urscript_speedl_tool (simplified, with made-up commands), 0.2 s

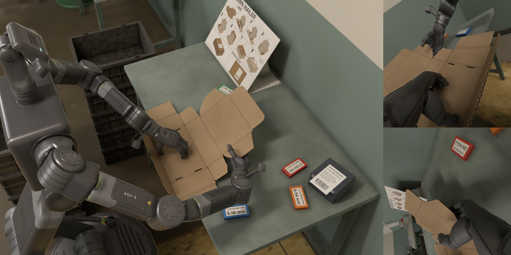R 122 1314 1022, -40 -9 91, 58 74 33, 44, tips 15 18 125, 21 78 126, 4 76 125, -12 76 122, -27 78 109. L -116 1398 1066, 12 99 3, -97 11 22, 74, tips 14 -1 124, 21 -89 125, 4 -90 124, -12 -91 122, -27 -91 108. Base. Camera 1415, -2 76 65, 100 3 0

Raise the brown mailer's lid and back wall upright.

right: speedl(in_tool([-0.024, -0.077, 0.002, 0.04, -0.36, -0.62]), a=5)
right: rq_move(146)
right: set_thumb([0.000, 0.000, 0.000])
right: set_index([-0.001, -0.007, 0.000])
right: set_middle([0.000, 0.000, 0.000])
right: set_ring([0.000, 0.000, 0.000])
right: set_little([0.000, 0.000, 0.000])
left: speedl(in_tool([-0.003, -0.004, 0.005, -0.26, 0.17, 0.01]), a=5)
left: rq_move(67)
left: set_thumb([0.000, 0.000, 0.000])
left: set_index([0.000, 0.000, 0.000])
left: set_middle([0.000, 0.000, 0.000])
left: set_ring([0.000, 0.000, 0.000])
left: set_little([0.000, 0.000, 0.000])
set_base([0.000, 0.000, 0.00])
